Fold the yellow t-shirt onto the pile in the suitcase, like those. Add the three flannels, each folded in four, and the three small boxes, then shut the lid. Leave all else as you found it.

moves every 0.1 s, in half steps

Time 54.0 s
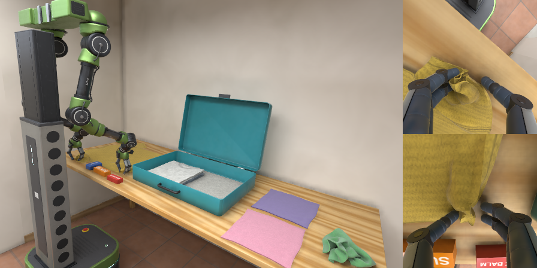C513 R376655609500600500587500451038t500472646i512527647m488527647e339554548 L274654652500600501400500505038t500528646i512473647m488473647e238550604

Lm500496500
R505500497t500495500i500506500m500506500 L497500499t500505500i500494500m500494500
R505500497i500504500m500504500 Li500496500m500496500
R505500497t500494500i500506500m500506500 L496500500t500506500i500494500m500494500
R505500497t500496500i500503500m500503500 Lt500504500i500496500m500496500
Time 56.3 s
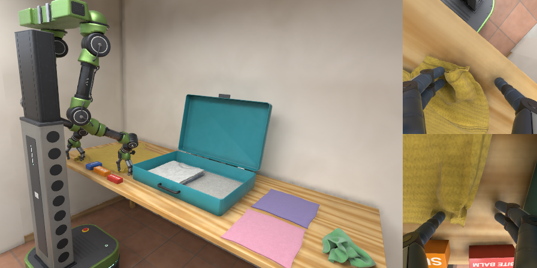C513 R379654607500600500587500451085t500449646i512550647m488550647e339554550 L273654652500600500400500505085t500551646i512450647m488450647e239550602

R490464503500498500500t500503500i500498500m500498500 L499464498500498500500
R490462503500492500500t500506500i500495500m500495500 L499462498500496500500
R492468502500480500500t500501500i500498500m500498500 L499468498500492500500t500496500i500503500m500503500
R495474503500468500500t500505500i500496500m500497500 L500474500500488500500t500498500i500502500m500502500
R496484500500458500500t500499500i500499500m500499500 L500484500500484500500t500494500i500505500m500504500
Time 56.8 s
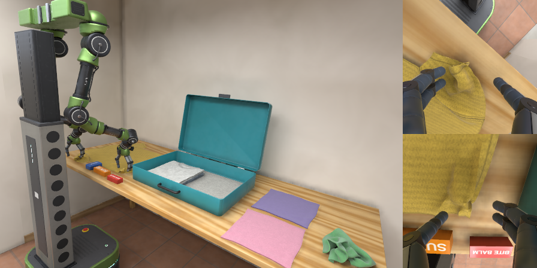C513 R377648608500600500591500459075t500454646i512546647m488546647e338554547 L272648652500600501400500501081t500549646i512451647m488451647e237548600

R497490499500454500500t500500499m500500499 L500490500500482500500t500499500i500502500m500502500
R497494499500452500500t500499500m500499500 L499496498500482500500t500496500i500503500m500503500
R497496499498450501500 L499496498500482500500t500499500i500501500m500501500
R497498499498450501500t500501500i500499500 L499496498500482500500t500500499
R496498498498450501500i500499500 L500496500500482500500t500499500
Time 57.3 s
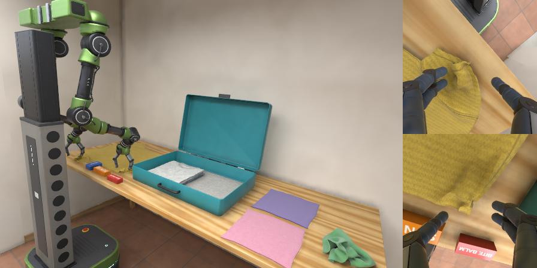C513 R377647608500600500599500490074t500454645i512545647m488545647e341555549 L272646652500600501401500489075t500546645i512454647m488454647e238548599

R499496498500452500500t500504500i500497500m500497500 L500498500499484498500t500499500i500501500m500501500
R499496498500452500500t500502500 L500498500500484500500i500501500m500500499
R497496499500452500500t500505500i500496500m500496500 L500498500500482500500t500496500i500503500m500503500
R496498498500450500500t500501500i500498500m500498500 L500496500500482500500t500498500m500503500
R497498499500450500500 L499496498500482500500t500495500i500503500m500504500
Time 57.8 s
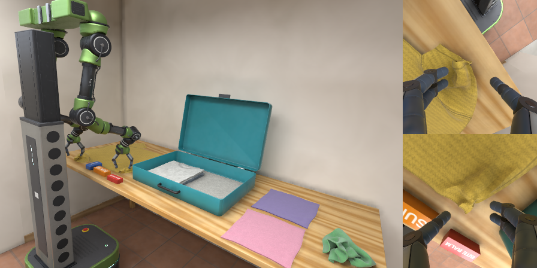C513 R376646608500600501597499523066t500458645i512542647m488541647e344555550 L272646652500600501403500477070t500543645i512456647m488456646e240549598

R499496498500450500500t500501500 L499496498500482500500t500499500
R499496498498452501500t500501500i500499500m500499500 L499498498500482500500
R496496498498452501500m500499500 L500498500500482500500t500499500
R496498498498452501500t500504500i500497500m500497500 L500498500500482500500t500500501i500502500m500501500
R496498498500452500500t500501500 L499498498500482500500t500499500i500503500m500502500
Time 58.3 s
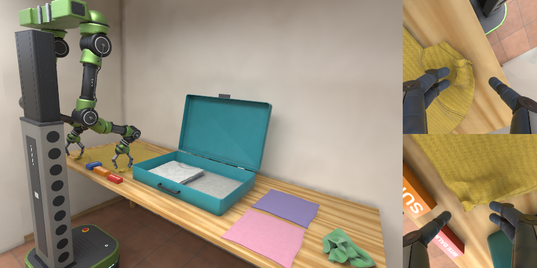C513 R376645607500600500584500554064t500460645i512540647m488540647e347556551 L272645652500600501406500466066t500541646i512458647m488458646e242549597

R497496499500452500500t500504500i500497500m500497500 L499496498500482500500t500496500m500503500
R497496499500450500500t500501500i500499500m500499500 L499496498500484500500t500498500i500503500
R499496498500450500500i500499500m500499500 L499496498500482500500t500495499i500504499m500504500
R499498498499450498500t500501500 L499498498498482501500t500499500i500502500m500502500
R498498497499452498500t500501500i500498500m500498500 L499498498500482500500
